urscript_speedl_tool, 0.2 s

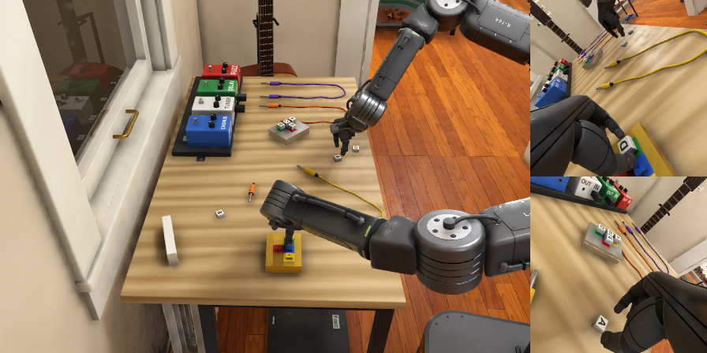R 190 754 1051, 0 100 0, -27 0 96, 16, tips 12 20 104, 12 59 106, 5 36 62, -9 34 56, -18 33 50. L 41 756 733, 0 100 0, -3 0 -100, 12, tips 13 -22 105, 13 -57 106, 6 -37 58, -9 -35 51, -18 -33 46. Base. Camera 801, -1 63 78, 100 1 0

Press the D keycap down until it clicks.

speedl(in_tool([0.000, 0.000, 0.000, 0.00, 0.00, 0.00]), a=5) # right
rq_move(205) # right
set_thumb([0.000, 0.000, 0.000]) # right
set_index([0.000, 0.000, 0.000]) # right
set_middle([0.000, 0.000, 0.000]) # right
set_ring([0.000, 0.000, 0.000]) # right
set_little([0.000, 0.000, 0.000]) # right
speedl(in_tool([0.002, 0.006, -0.041, 0.00, 0.00, 0.00]), a=5) # left
rq_move(218) # left
set_thumb([0.000, 0.000, 0.000]) # left
set_index([0.000, 0.000, 0.000]) # left
set_middle([0.000, 0.000, 0.000]) # left
set_ring([0.000, 0.001, 0.007]) # left
set_little([0.000, 0.000, 0.000]) # left
set_base([0.000, 0.000, 0.00])
